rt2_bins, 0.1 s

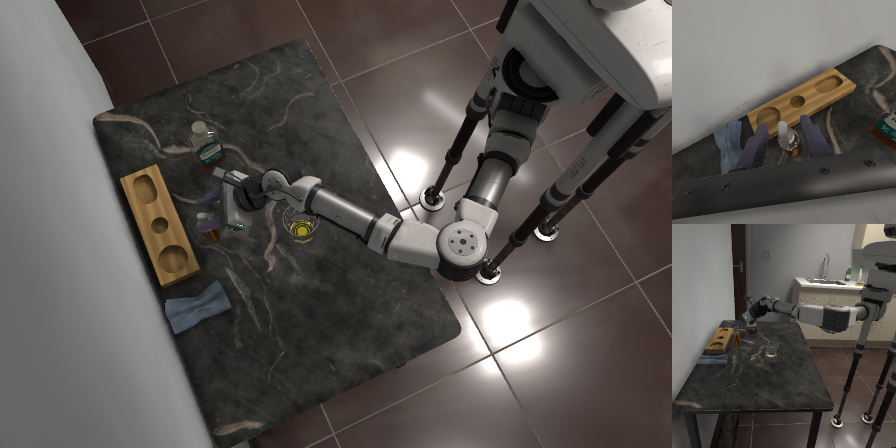R 896 -195 894, 71 -36 -60, -46 -89 -1, 45. Base. Camera 926 329 2102, -20 -27 -94, -84 55 2

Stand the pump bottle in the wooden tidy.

0 128 128 128 128 128 128 244 128 128 128
